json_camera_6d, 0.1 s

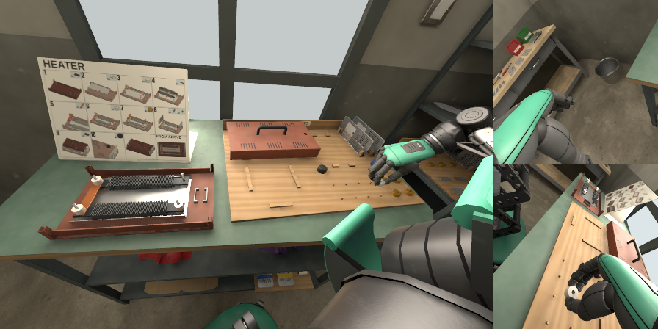R 406 48 528, -7 71 70, -100 -9 -1, 14, tips 15 33 125, 23 62 125, 6 61 126, -10 40 59, -21 41 54. L -549 221 110, -9 72 69, 91 33 -23, 96, tips 15 12 123, 21 -106 124, 4 -106 125, -13 -107 122, -28 -104 102. Base. Head -35 37. Camera 450, 9 -71 -69
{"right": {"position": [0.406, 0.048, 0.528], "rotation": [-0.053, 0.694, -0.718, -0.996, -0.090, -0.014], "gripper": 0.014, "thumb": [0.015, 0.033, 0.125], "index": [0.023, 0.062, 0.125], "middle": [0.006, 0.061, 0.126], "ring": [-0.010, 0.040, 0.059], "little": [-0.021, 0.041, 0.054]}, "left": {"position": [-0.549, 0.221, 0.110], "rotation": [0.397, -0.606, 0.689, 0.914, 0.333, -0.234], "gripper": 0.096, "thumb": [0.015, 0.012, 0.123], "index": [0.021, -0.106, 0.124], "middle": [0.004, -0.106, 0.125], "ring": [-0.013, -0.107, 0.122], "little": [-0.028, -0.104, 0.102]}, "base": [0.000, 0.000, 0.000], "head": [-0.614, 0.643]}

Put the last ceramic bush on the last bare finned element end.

{"right": {"position": [0.341, 0.034, 0.515], "rotation": [0.086, 0.702, -0.707, -0.993, 0.001, -0.119], "gripper": 0.000, "thumb": [0.015, 0.044, 0.122], "index": [0.023, 0.057, 0.124], "middle": [0.006, 0.055, 0.124], "ring": [-0.010, 0.041, 0.058], "little": [-0.021, 0.041, 0.052]}, "left": {"position": [-0.549, 0.221, 0.110], "rotation": [0.397, -0.606, 0.689, 0.914, 0.333, -0.234], "gripper": 0.096, "thumb": [0.015, 0.012, 0.123], "index": [0.021, -0.106, 0.124], "middle": [0.004, -0.106, 0.125], "ring": [-0.013, -0.107, 0.122], "little": [-0.028, -0.104, 0.102]}, "base": [0.000, 0.000, 0.000], "head": [-0.614, 0.643]}
